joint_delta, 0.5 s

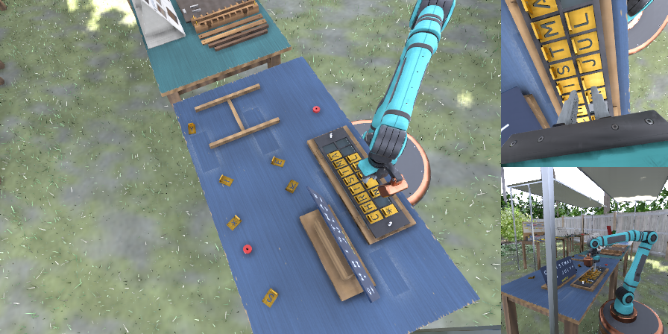R joints -27 -25 124 0 81 -48, 363 156 937, 0 0 -100, -97 26 0, 24. Base. Camera 905 352 1918, -22 -44 -87, -80 60 -10

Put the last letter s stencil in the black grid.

R500500493500508501500 B500500500
